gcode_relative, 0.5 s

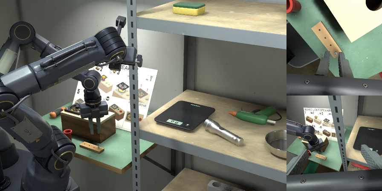R 298 -283 480, 72 48 -50, 51 -86 -9, 110. L 437 -1 89, 0 0 -100, 83 -56 0, 17. Base. Camera -610 -1095 876, 72 57 -39, 62 -79 -2

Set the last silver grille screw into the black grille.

T1 G91 G1 X0.2 Y-0.4 Z-0.1
T2 G91 G1 X-6.4 Y-18.8 Z-28.0 A0.2 B0.0 C7.0 S16.9
